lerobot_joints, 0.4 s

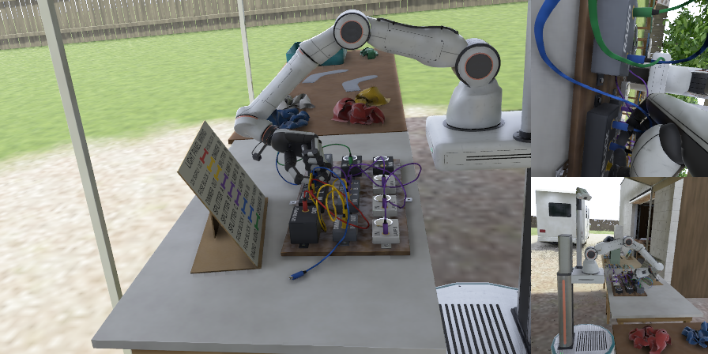R joints -1 64 69 -28 137 78, 519 145 63, -34 76 -55, -91 -41 0, 0, tips 23 53 154, 26 79 156, 9 64 89, -14 60 79, -31 60 72. Torso joints 586. Base. Camera 337 1661 687, 20 -91 -36, -98 -17 -11
{"j1.pos": -1.3, "j2.pos": 63.9, "j3.pos": 68.9, "j4.pos": -28.5, "j5.pos": 137.0, "j6.pos": 78.5, "grip.pos": 0, "thumb_x.pos": 23.3, "thumb_y.pos": 53.4, "thumb_z.pos": 153.6, "index_x.pos": 25.9, "index_y.pos": 79.4, "index_z.pos": 156.4, "middle_x.pos": 9.5, "middle_y.pos": 63.9, "middle_z.pos": 88.8, "ring_x.pos": -14.0, "ring_y.pos": 60.3, "ring_z.pos": 79.3, "little_x.pos": -31.3, "little_y.pos": 59.7, "little_z.pos": 71.8, "t1.pos": 586.1, "forward.pos": 0.0, "left.pos": 0.0, "turn_left.pos": 0.0}

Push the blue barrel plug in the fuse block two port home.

{"j1.pos": -1.2, "j2.pos": 64.1, "j3.pos": 68.8, "j4.pos": -28.6, "j5.pos": 137.1, "j6.pos": 78.0, "grip.pos": 4, "thumb_x.pos": 24.6, "thumb_y.pos": 45.6, "thumb_z.pos": 154.7, "index_x.pos": 24.9, "index_y.pos": 87.3, "index_z.pos": 156.4, "middle_x.pos": 8.5, "middle_y.pos": 61.6, "middle_z.pos": 103.5, "ring_x.pos": -14.2, "ring_y.pos": 58.4, "ring_z.pos": 88.0, "little_x.pos": -29.9, "little_y.pos": 56.4, "little_z.pos": 81.8, "t1.pos": 586.0, "forward.pos": 0.0, "left.pos": -0.2, "turn_left.pos": 0.0}
